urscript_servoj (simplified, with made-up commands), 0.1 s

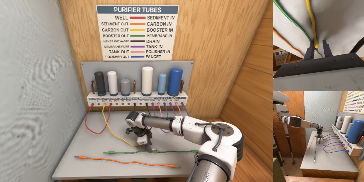R joints 51 99 -105 110 82 -95 154, 698 -79 20, -4 -42 -91, 100 -9 0, 28. Torso joints 660. Base. Head 0 28. Camera 261 0 619, 88 0 -47, 0 -100 0
servoj([0.8902, 1.7325, -1.8386, 1.9225, 1.4375, -1.6561, 2.6878])
rq_move(189)
set_torso([0.660])
set_base([0.000, 0.000, 0.0000])
set_head([-0.0009, 0.4893])

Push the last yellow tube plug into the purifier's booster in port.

servoj([0.8852, 1.7228, -1.8478, 1.9143, 1.4259, -1.6496, 2.6872])
rq_move(190)
set_head([0.0010, 0.4903])
